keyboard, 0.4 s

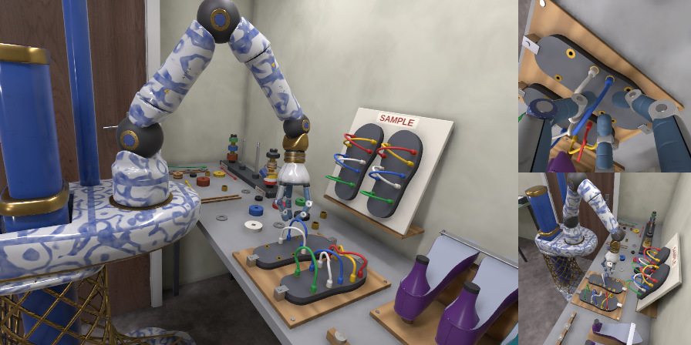R 123 344 735, 4 97 -25, 81 12 58, 23, tips 0 -20 147, 16 9 146, -17 10 146. Base. Camera 451, 3 29 96, 100 -9 0

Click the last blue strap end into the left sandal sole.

> d9 r28 s14 i2 q20 j4 x1
